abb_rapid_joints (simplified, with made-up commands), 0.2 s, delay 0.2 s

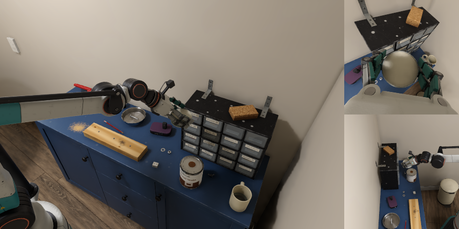R joints -20 6 109 -20 45 -153, 693 181 342, 74 2 -67, 2 -100 0, 90. Torso joints 14. Camera 449 -493 974, 21 72 -66, 96 -28 0
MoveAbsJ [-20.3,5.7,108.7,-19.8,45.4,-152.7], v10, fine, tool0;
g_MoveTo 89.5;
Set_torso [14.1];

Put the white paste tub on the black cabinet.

MoveAbsJ [-18.7,15.3,100.1,-14.6,43.0,-160.4], v300, fine, tool0;
g_MoveTo 83.7;
